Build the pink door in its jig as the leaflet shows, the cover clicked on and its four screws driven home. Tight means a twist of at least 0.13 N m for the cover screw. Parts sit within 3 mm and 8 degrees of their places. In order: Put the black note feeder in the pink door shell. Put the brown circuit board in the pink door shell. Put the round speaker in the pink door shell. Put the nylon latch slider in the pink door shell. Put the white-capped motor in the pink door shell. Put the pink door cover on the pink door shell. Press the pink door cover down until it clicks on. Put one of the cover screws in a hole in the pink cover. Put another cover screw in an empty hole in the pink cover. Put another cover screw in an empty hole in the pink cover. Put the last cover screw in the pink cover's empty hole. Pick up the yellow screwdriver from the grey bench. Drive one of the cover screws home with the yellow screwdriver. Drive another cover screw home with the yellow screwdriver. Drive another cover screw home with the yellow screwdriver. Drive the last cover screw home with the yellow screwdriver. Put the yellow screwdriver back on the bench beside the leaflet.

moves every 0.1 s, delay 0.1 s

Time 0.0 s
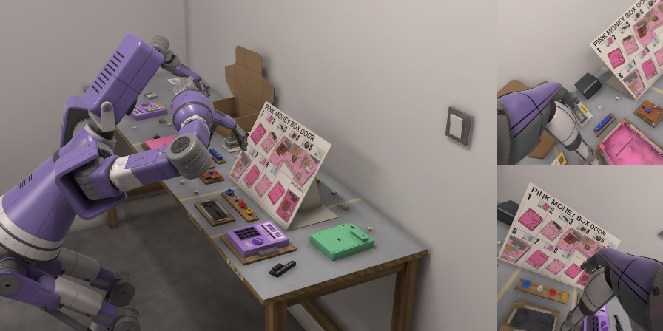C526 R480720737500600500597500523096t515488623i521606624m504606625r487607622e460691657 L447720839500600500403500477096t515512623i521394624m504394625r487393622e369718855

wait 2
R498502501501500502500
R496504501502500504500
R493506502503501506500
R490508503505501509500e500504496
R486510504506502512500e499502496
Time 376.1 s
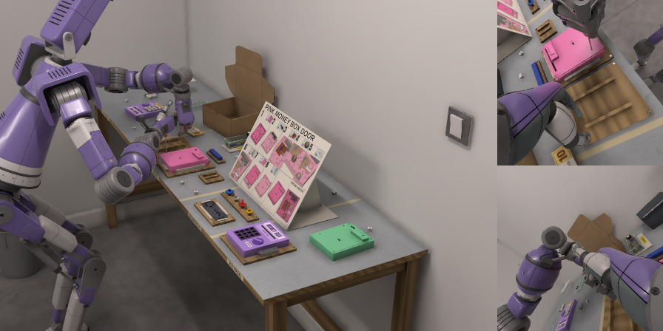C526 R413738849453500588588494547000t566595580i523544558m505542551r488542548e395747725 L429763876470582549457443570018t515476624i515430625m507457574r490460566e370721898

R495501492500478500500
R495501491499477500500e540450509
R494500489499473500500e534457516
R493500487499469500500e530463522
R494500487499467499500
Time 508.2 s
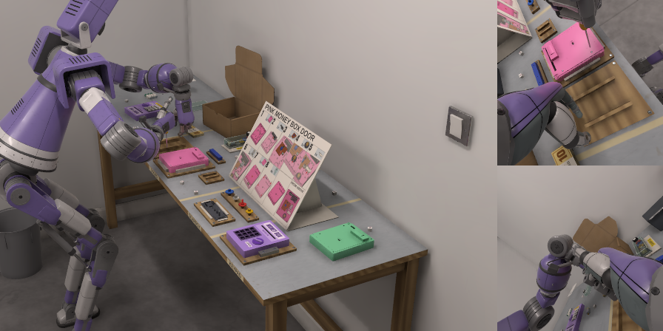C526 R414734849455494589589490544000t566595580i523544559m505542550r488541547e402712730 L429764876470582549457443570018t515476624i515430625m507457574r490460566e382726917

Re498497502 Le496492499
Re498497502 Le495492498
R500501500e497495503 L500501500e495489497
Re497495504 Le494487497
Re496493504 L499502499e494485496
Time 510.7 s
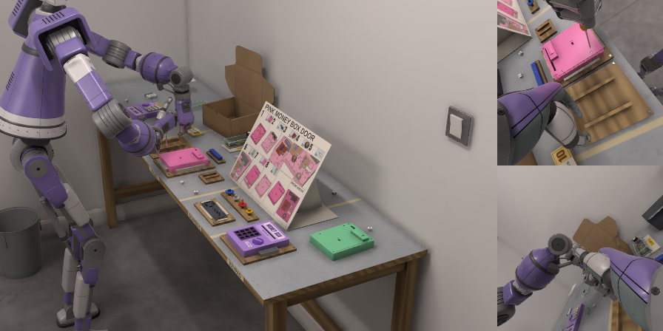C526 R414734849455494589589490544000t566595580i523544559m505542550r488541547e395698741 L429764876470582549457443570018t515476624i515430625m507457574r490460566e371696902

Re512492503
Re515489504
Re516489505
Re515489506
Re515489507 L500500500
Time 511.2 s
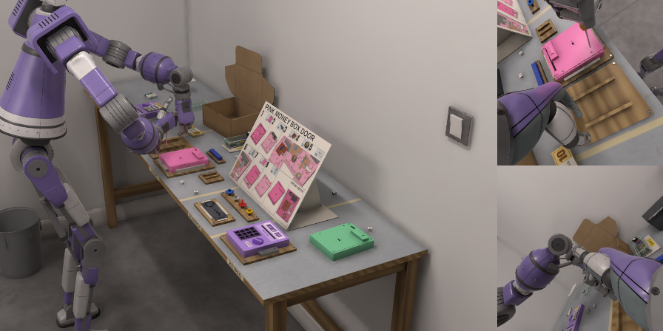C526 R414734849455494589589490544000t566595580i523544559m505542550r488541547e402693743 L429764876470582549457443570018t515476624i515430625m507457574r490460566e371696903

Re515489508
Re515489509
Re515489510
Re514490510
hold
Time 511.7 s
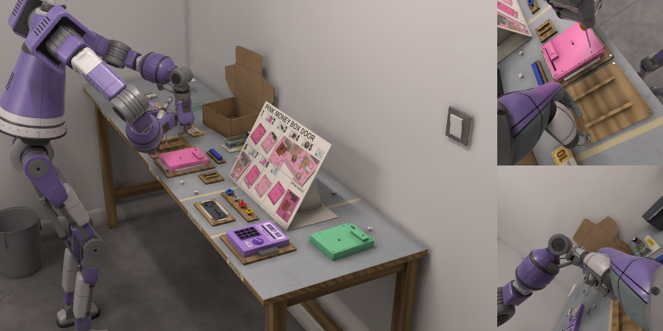C526 R414734849455494589589490544000t566595580i523544559m505542550r488541547e410688748 L429763876470582549457443570018t515476624i515430625m507457574r490460566e371696902

hold
hold
hold
R497501496500490500500
R494503492500478500500
R492505489500467500500e521490524
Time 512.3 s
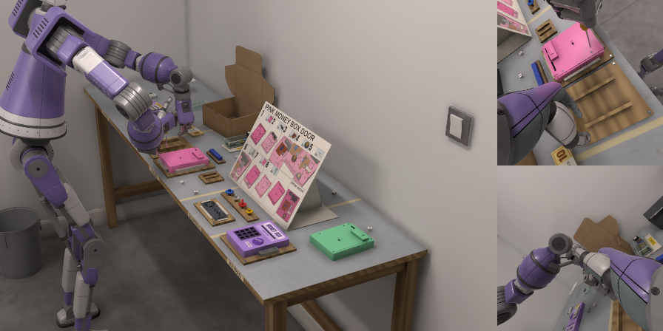C526 R413734848447494584584490553000t566595580i523544559m505542550r488541547e412686750 L429763876470582549457443570018t515476624i515430625m507457574r490460566e371696903

R491506487500460500500
R493505485500458500500e519500538
R495505484499460500500e513506541
R496505486499465500500e508511538
R498504490500473500500e504511533
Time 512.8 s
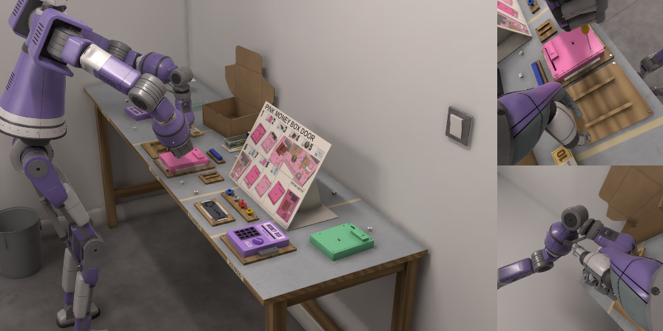C526 R408737838405494531532490594000t566595580i523544559m505542550r488541547e421687769 L429763876470582549457443570018t515476624i515430625m507457574r490460566e371696902

R499503494500484500500e502508520
hold
hold
hold
R500502500
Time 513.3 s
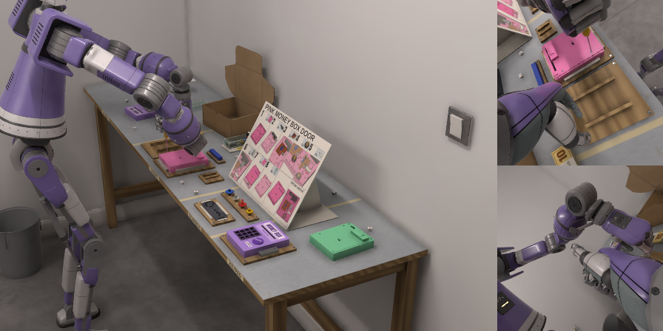C526 R407738835401494512513491599000t566595580i523544559m505542550r488541547e422689774 L429763876470582549457443570018t515476624i515430625m507457574r490460566e371696903

R500504500
R499505500
R499504500500501500500
R499502502500505500500
R499502504500510501500
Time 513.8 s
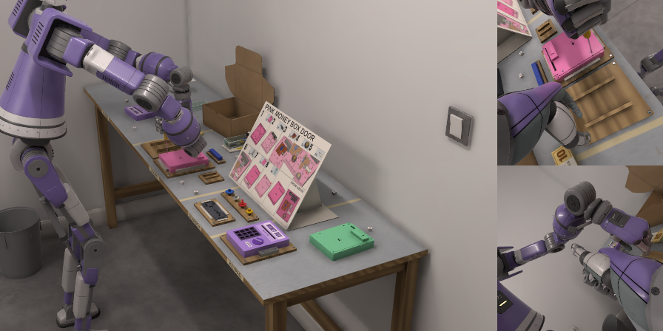C526 R407740835401494513514490599000t566595580i523544559m505542550r488541547e421690775 L429763876470582549457443570018t515476624i515430625m507457574r490460566e371696903

R500502506500516501500
R501502508500520501500
R502502508499522501500
R502502508499521502500
R502502507500518502500
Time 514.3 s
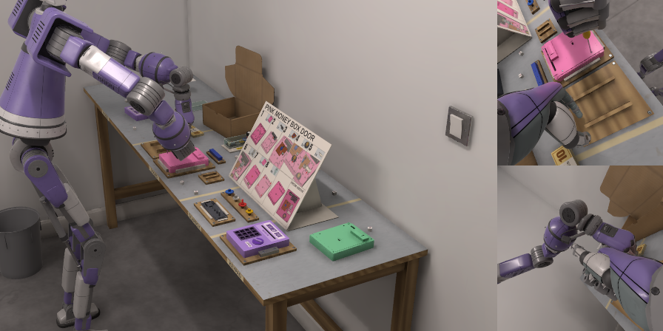C526 R408740840410495543543490589000t566595580i523544559m505542550r488541547e418689764 L429763876470582549457443570018t515476624i515430625m507457574r490460566e371696902

R502502505500514501500
R501502502500508501500
hold
hold
R502502502500507502500
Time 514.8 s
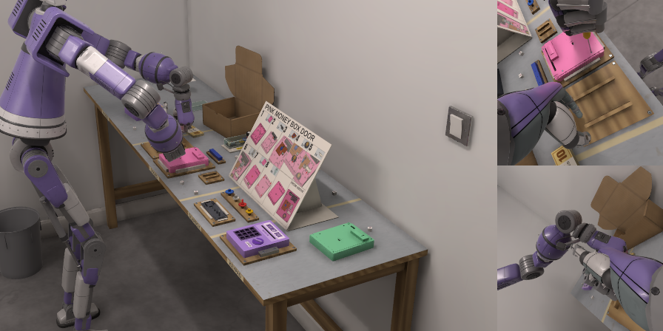C526 R409740843418495557557490581000t566595580i523544559m505542550r488541547e415689758 L429763876470582549457443570018t515476624i515430625m507457574r490460566e371696902

R503502504500514502500
R504502506500520501500
R505502507500523501500e487507485
R507502507501525501500e485509486
R508502507501526501500e483512488
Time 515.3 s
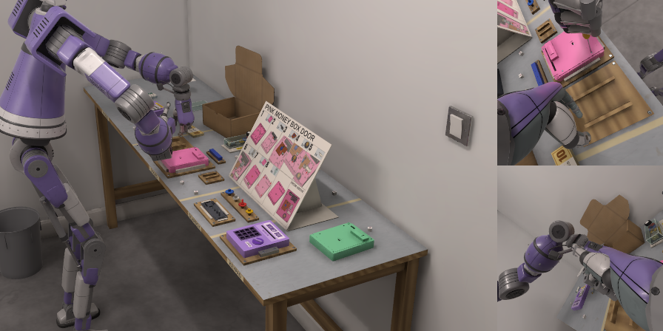C526 R412740847442494581581490558000t566595580i523544559m505542550r488541547e410691751 L429763876470582549457443570018t515476624i515430625m507457574r490460566e371696903

R508502506500526501500
R508502505500525501500
R508502504501522501500
R506502503501518501500
R503502501500511501500
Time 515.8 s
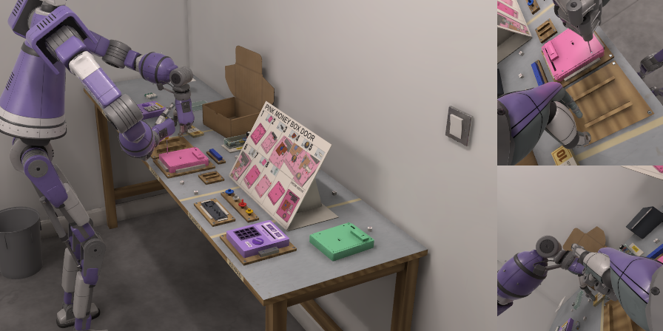C526 R418740850477494597597489522000t566595580i523544559m505542550r488541547e402698747 L429763876470582549457443570018t515476624i515430625m507457574r490460566e371696902

R501502500
hold
hold
R502502501501506501500
R505502501501513501500
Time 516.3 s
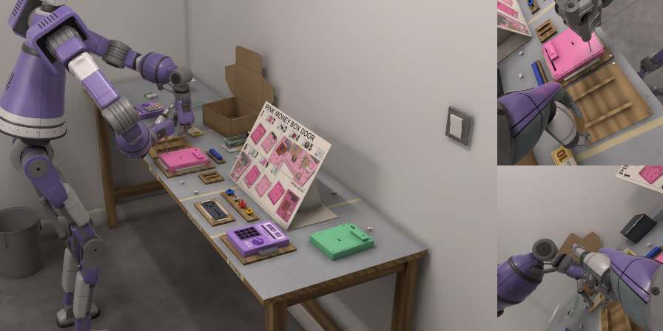C526 R418740851482495598598490517000t566595580i523544559m505542550r488541547e401698746 L429763876470582549457443570018t515476624i515430625m507457574r490460566e371696902

R507502501501519501500
R509502502501522501500e488519509
R510502501501524500500e488521512
R510502500501525500500e486523515
R510502499501526501500e484524517
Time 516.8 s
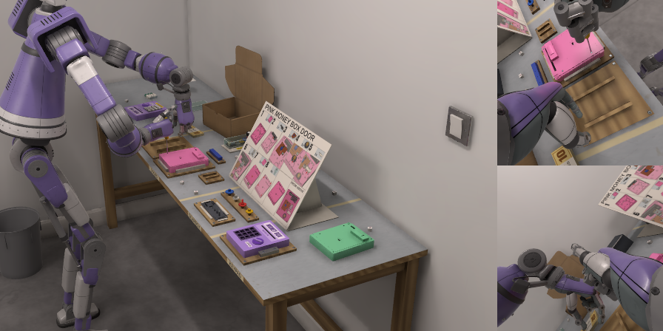C526 R425740851522494597597490477000t566595580i523544559m505542550r488541547e394708751 L429763876470582549457443570018t515476624i515430625m507457574r490460566e371696903

R510502498501525501500e484523520
R508503498501521500500e486520519
R506503498501517500500e489516516
R504503498501510501500
hold
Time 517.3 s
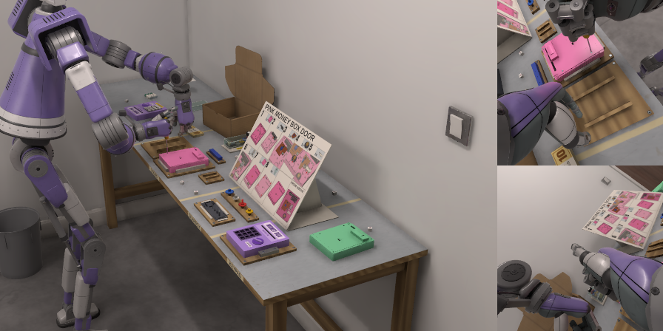C526 R430740850551495586585490448000t566595580i523544559m505542550r488541547e389715757 L429763876470582549457443570018t515476624i515430625m507457574r490460566e371696902

hold
hold
R502502499501507499500
R504502497501513499500
R506502496501518500500
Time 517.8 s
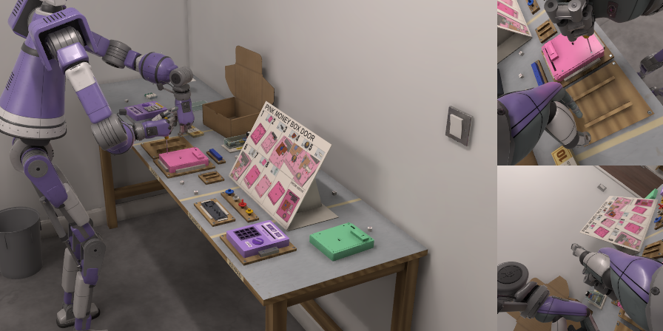C526 R432740849560495580579490440000t566595580i523544559m505542550r488541547e387718761 L429763876470582549457443570018t515476624i515430625m507457574r490460566e371696903

R508502495501522500500
R508502494501524500500
R507502493501525499500
R506502493501525499500
R506502492501525499500e476515534
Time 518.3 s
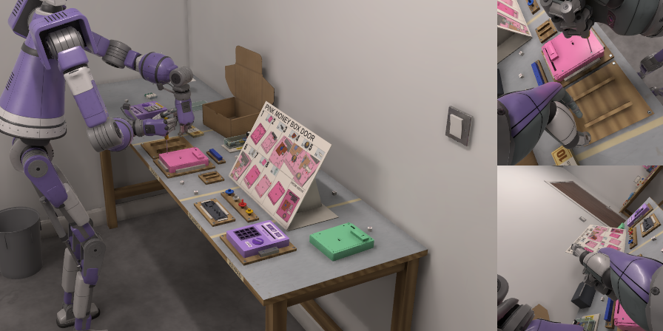C526 R437740845587494549549490413000t566595580i523544559m505542550r488541547e380726775 L429763876470582549457443570018t515476624i515430625m507457574r490460566e371696903

R504502493501521500500e474513530
R503502493501517500500e478509525
R502502496501510499500e488505516
hold
hold
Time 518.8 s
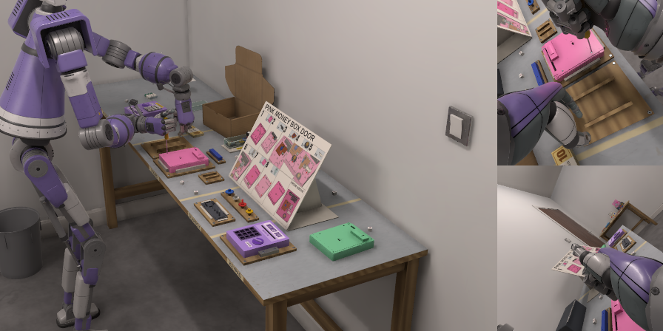C526 R438740842596495527527490404000t566595580i523544559m505542550r488541547e371730784 L429763876470582549457443570018t515476624i515430625m507457574r490460566e371696903

hold
R499499499
R499496500501498499500e493501496
R497494504501486499500e493499479
R493495510500471499500
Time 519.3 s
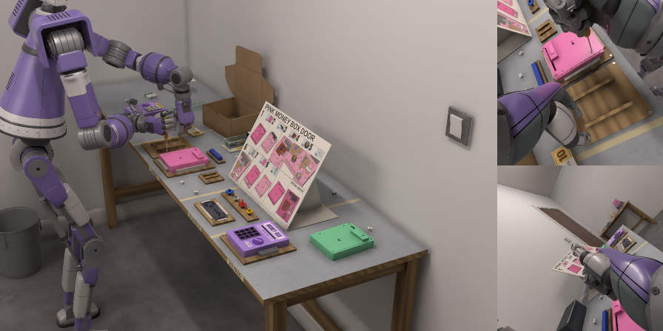C526 R438738843593494535535491407000t566595580i523544559m505542550r488541547e370730781 L430763876470582549457443570018t515476624i515430625m507457574r490460566e372696903

R487497513500456499500
R482499514500445499500
R478499511500440500500e542453430
R476500507500440500500e548446445
R476500501500442500500e546445462
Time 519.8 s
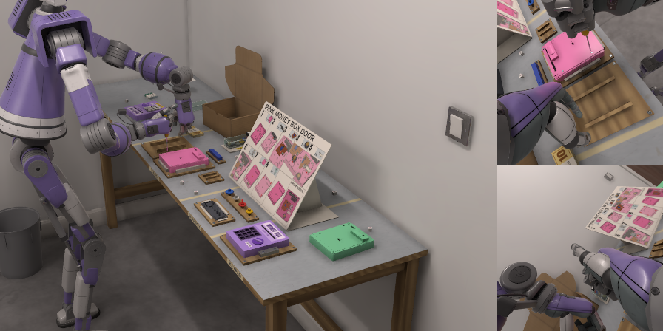C526 R426737851526492596596490473000t566595580i523544559m505542550r488541547e385712748 L429763876470582549457443570018t515476624i515430625m507457574r490460566e371696903

R477501496499444500500e543451480
R480502491499446500500e543457495
R483503487498447500500
R485501485499446500500
R487501482499445500500
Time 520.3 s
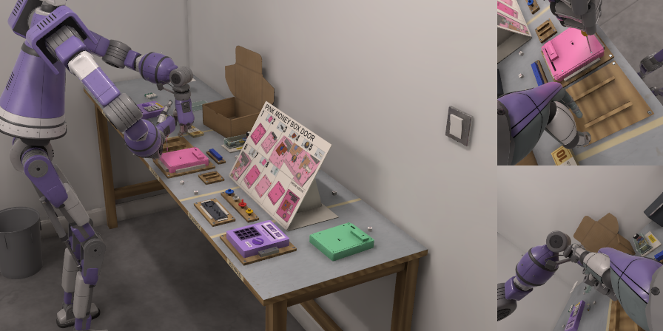C526 R413737847444493582582489556000t566595580i523544559m505542550r488541547e403695745 L429763876470582549457443570018t515476624i515430625m507457574r490460566e371696902

R490501480498447500500
R494501482498455500500
R497501486499467500500
R499502491500478500500
R500502495500486499500
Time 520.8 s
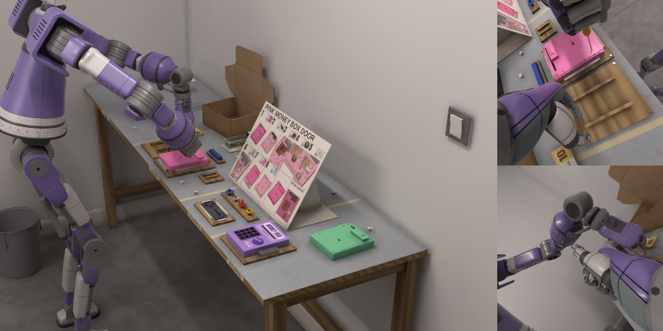C526 R407738836402493518519491598000t566595580i523544559m505542550r488541547e418693768 L429763876470582549457443570018t515476624i515430625m507457574r490460566e371696902

R500502498
hold
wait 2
R500501500
R500502500
R499504499
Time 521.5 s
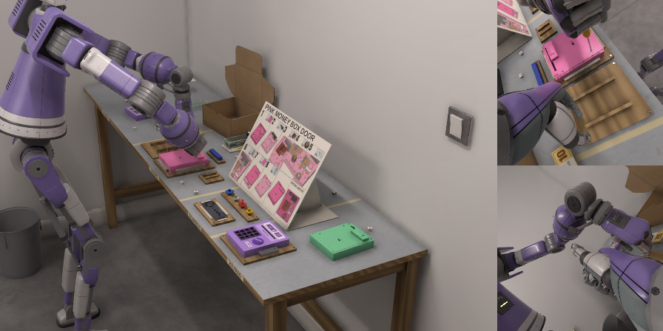C526 R407739835401494513513491599000t566595580i523544559m505542550r488541547e418693771 L429763876470582549457443570018t515476624i515430625m507457574r490460566e371696902

R498504499500501500500
R499503501500505500500
R499503503500510501500
R500502506500516501500e495497480
R501502508499522501500
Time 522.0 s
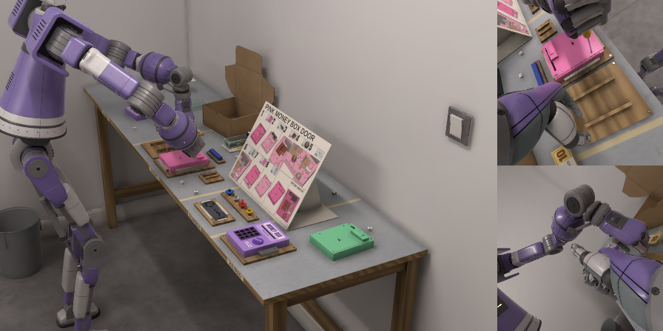C526 R407740836402495519520490597000t566595580i523544559m505542550r488541547e417693768 L429763876470582549457443570018t515476624i515430625m507457574r490460566e371696902

R503502510499526502500
R503502510500528502500
R505503510500530501500
R506503511500532501500
R508503510500533502500
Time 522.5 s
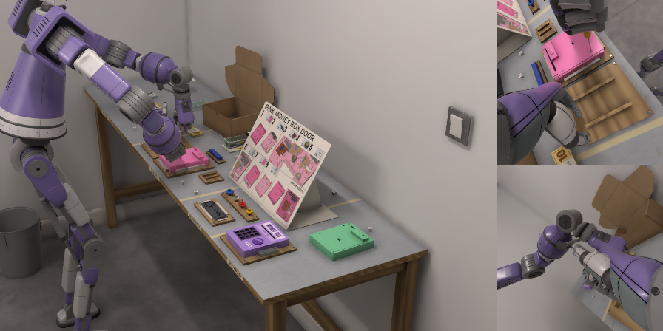C526 R409740844424495564565489576000t566595580i523544559m505542550r488541547e408693751 L429763876470582549457443570018t515476624i515430625m507457574r490460566e371696902

R509503510500533502500
R510503509500532502500e475516487
R511503507501532502500e474519491
R512503506501533501500e471523495
R513503504501534501500e469527501
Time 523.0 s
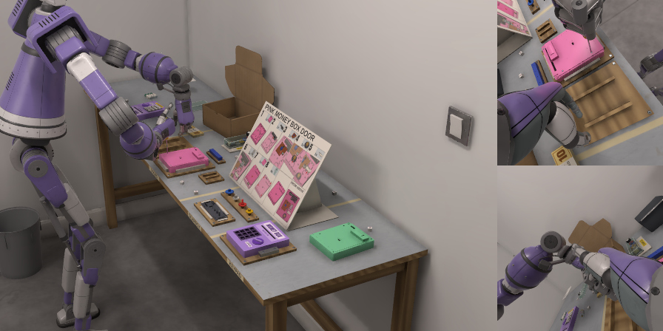C526 R417740850470494595595489529000t566595580i523544559m505542550r488541547e395701744 L429763876470582549457443570018t515476624i515430625m507457574r490460566e371696903

R514503503501535502500e468530507
R514503502501535502500e468532513
R514503500501535501500e468533521
R514503498501536501500e468534528
R515503496501538501500e468534536
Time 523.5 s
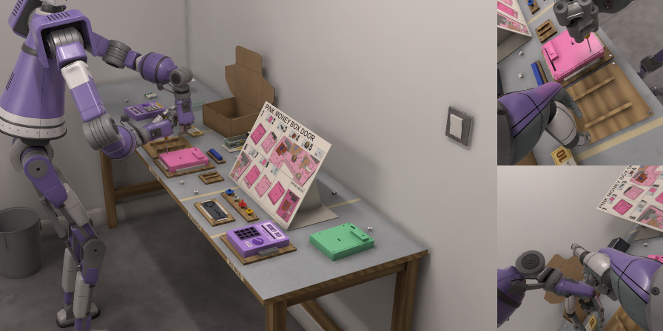C526 R426740851531494595594489469000t566595580i523544559m505542550r488541547e380717751 L429763876470582549457443570018t515476624i515430625m507457574r490460566e371696902

R515503495501538501500e470532542
R513503493501537500500e473527547
R512503491501537500500
R510503490501534500500
R508503490501530500500
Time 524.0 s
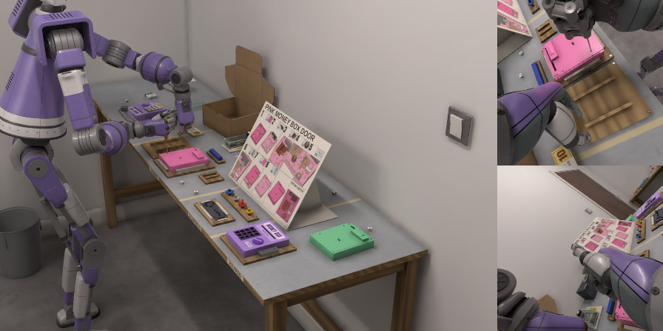C526 R436740846582494556555489418000t566595580i523544559m505542550r488541547e367729774 L429763876470582549457443570018t515476624i515430625m507457574r490460566e371696902

R506503492501524500500
R504503494502518500500
R502503496502510500500
R501503498501504499500
hold
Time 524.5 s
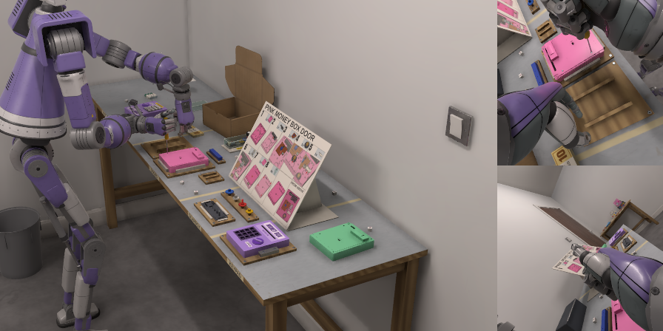C526 R439740842596495528527490404000t566595580i523544559m505542550r488541547e364731786 L429763876470582549457443570018t515476624i515430625m507457574r490460566e371696902

hold
R499499499
R498495499501498499500e503499493
R496493503501486499500e506497475
R494495509501471499500e511492454
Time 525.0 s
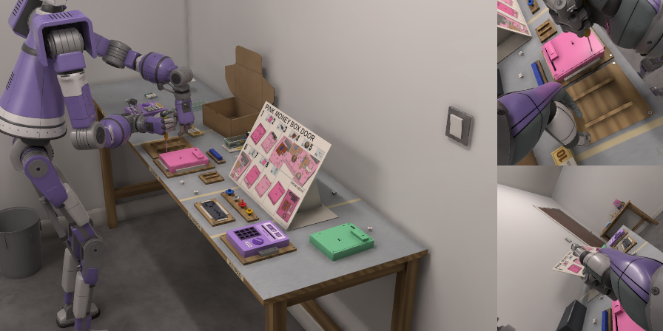C526 R438738843594494535534490407000t566595580i523544559m505542550r488541547e365731781 L430763876470582549457443570018t515476624i515430625m507457574r490460566e371696903

R487498513501456499500e519481434
R482499514500445499500e532467425
R478499511500440500500e543454428
R476500507500439500500e549447442
R476500502500443500500e548447461
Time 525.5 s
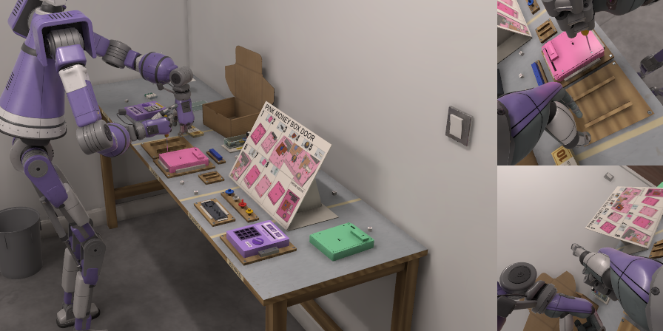C526 R426737851526492596596490473000t566595580i523544559m505542550r488541547e382713748 L429763876470582549457443570018t515476624i515430625m507457574r490460566e371696902

R478502497499446500500e547452479
R480502492499447500500e546458495
R483502488499447500500e545465508
R485501485499447500500e543473522
R486501482499445500500e541483536
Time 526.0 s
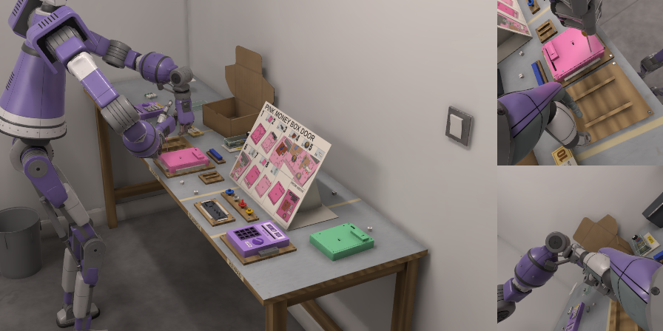C526 R412738846438492578579489561000t566595580i523544559m505542550r488541547e405694747 L429763876470582549457443570018t515476624i515430625m507457574r490460566e372696903

R489500481498445499500e536490546
R494501483498454499500e527497546
R497501487499466500500e518501541
R498503491499477500500
R500502494500485499500
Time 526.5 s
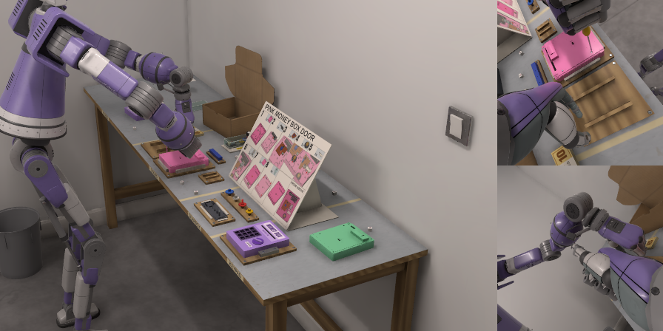C526 R407738836402493519520491598000t566595580i523544559m505542550r488541547e418693767 L429763876470582549457443570018t515476624i515430625m507457574r490460566e371696903

hold
hold
hold
R500502501
R500503501
R499504500
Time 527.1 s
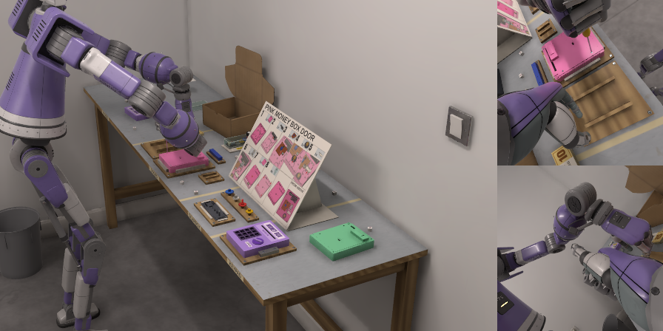C526 R407739835401494513513490599000t566595580i523544559m505542550r488541547e418694771 L429763876470582549457443570018t515476624i515430625m507457574r490460566e371696903

R498504499500501500500
R498503501500505500500
R499503503500510500500
R500503506500516501500
R501502508499522501500
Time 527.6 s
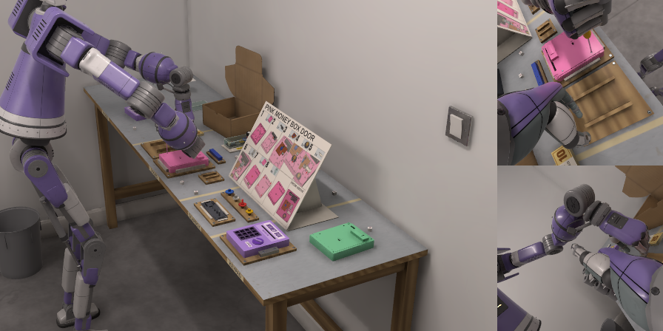C526 R407740837403495522523489597000t566595580i523544559m505542550r488541547e416693765 L429763876470582549457443570018t515476624i515430625m507457574r490460566e371696903

R502502509499526502500
R503502510500529502500
R505503511500530502500
R506503511500532501500
R508503510500532501500
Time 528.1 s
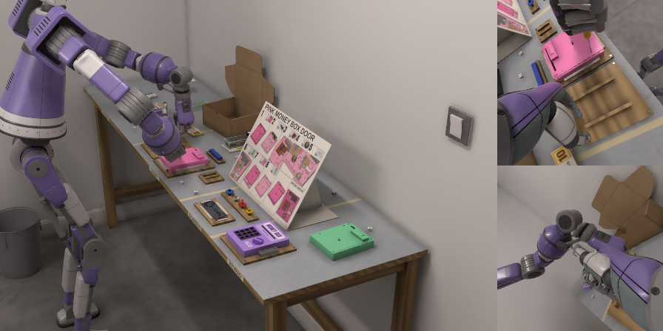C526 R409740844424495565565489576000t566595580i523544559m505542550r488541547e408694750 L429763876470582549457443570018t515476624i515430625m507457574r490460566e371696903

R509503509500533502500
R510503508500533502500
R511503507500533502500e472519491
R512503506501533502500
R513503505501534501500
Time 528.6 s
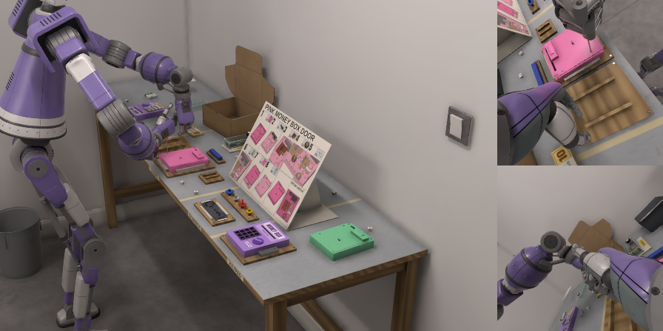C526 R417740850471494596595489528000t566595580i523544559m505542550r488541547e394702744 L429763876470582549457443570018t515476624i515430625m507457574r490460566e371696902

R513503503500534501500
R513503502501534501500
R515503500501536501500e466534522
R515503498501537501500e467533530
R514503496501537501500e467532537
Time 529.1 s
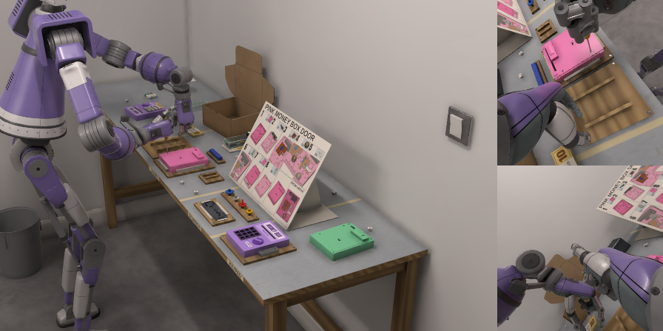C526 R425740851525494597596489474000t566595580i523544559m505542550r488541547e379715748 L429763876470582549457443570018t515476624i515430625m507457574r490460566e371696903

R514503495501537501500e468530544
R513503493501538501500e471527549
R513503491501538501500
R511503490501535500500
R508503491501530500500
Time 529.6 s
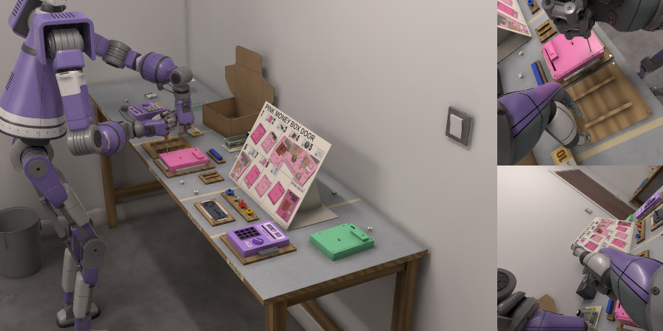C526 R435740847579495561560489421000t566595580i523544559m505542550r488541547e365729770 L429763876470582549457443570018t515476624i515430625m507457574r490460566e371696902

R506503492502524500500
R504503494502517499500
R501502496501510499500
hold
hold
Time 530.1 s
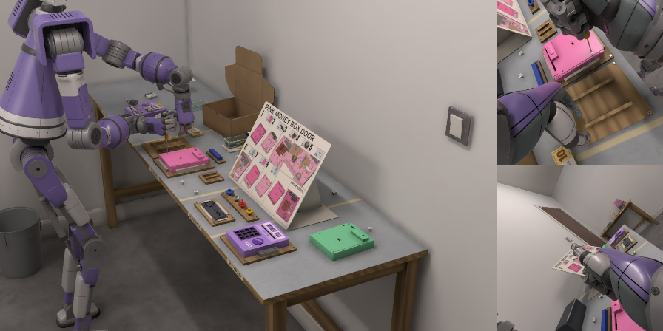C526 R438740842596495528527489404000t566595580i523544559m505542550r488541547e361732787 L429763876470582549457443570018t515476624i515430625m507457574r490460566e371696902

hold
R500499499
R499495499501498499500
R497493503501486499500e505497474
R493494509501471499500e511493452 L500500500
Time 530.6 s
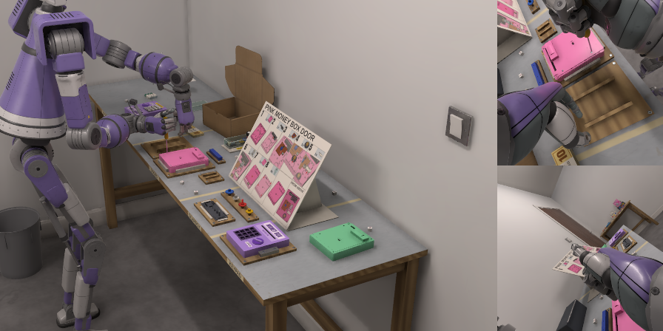C526 R438738843594494535534490407000t566595580i523544559m505542550r488541547e361732783 L429763876470582549457443570018t515476624i515430625m507457574r490460566e371696903

R487497512500456499500e520483431
R482500514500445500500e532469422
R478499512500441500500e545456427
R476500508500440500500e552448440
R476501501500441500500e555446458
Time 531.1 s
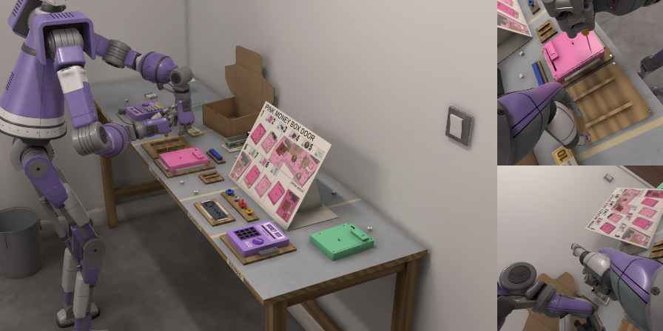C526 R427737851537493593592489462000t566595580i523544559m505542550r488541547e374720754 L429763876470582549457443570018t515476624i515430625m507457574r490460566e371696902

R477501496499445500500e553450478
R480502492499448500500e551456495
R483502489499449500500
R485501485499447500500
R487501482499445500500
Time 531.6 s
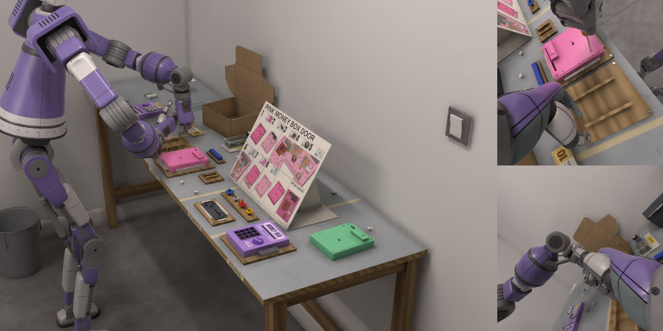C526 R412737847438493578579489561000t566595580i523544559m505542550r488541547e404695747 L429763876470582549457443570018t515476624i515430625m507457574r490460566e371696903

R489501480498445500500
R493501482498453499500
R497501487499465499500
R499502491499477500500
R500503495499486500500
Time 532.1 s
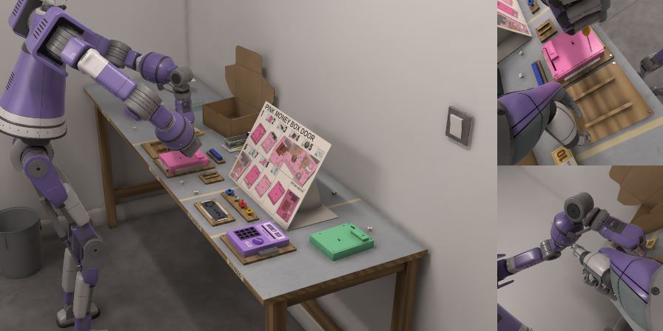C526 R407738836402494519519490598000t566595580i523544559m505542550r488541547e416694767 L429763876470582549457443570018t515476624i515430625m507457574r490460566e371696902

R500502498500493500500
hold
hold
R500501500
R500503500
